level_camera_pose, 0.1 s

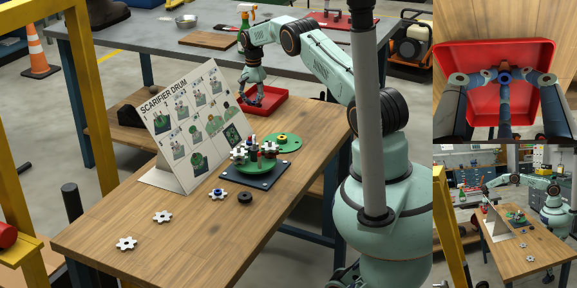R 82 948 1931, -1 100 0, -45 0 89, 26, tips 0 -22 145, 18 10 145, -18 10 145. Base. Camera 975, -3 50 86, 100 7 0
R520737733499600500455500589026t500500500i500500500m500500500 B500500500

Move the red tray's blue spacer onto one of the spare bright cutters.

R520737733499600500455500589040t500493503i507504502m493504502
